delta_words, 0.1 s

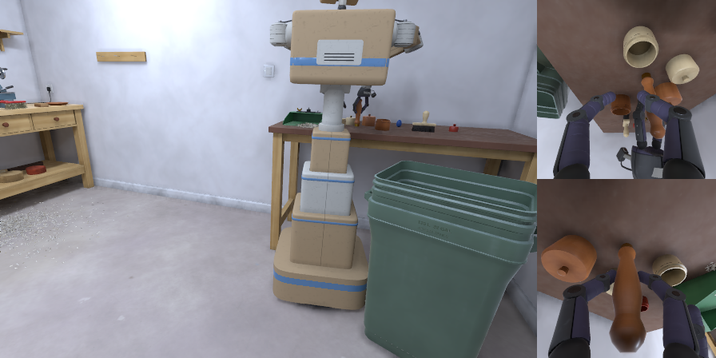R 564 163 1851, -11 97 21, -90 -1 -44, 25, tips 0 -20 145, 0 21 146. L 461 126 1813, 48 87 -11, 22 0 98, 31, tips 0 24 146, 0 -24 147. Base. Camera 1116, 1 32 95, 100 -2 0

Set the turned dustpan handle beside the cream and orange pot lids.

R right 1 down 1 close 18t500503499i500495499 L right 0 close 1t500500500i500500500 B500500500
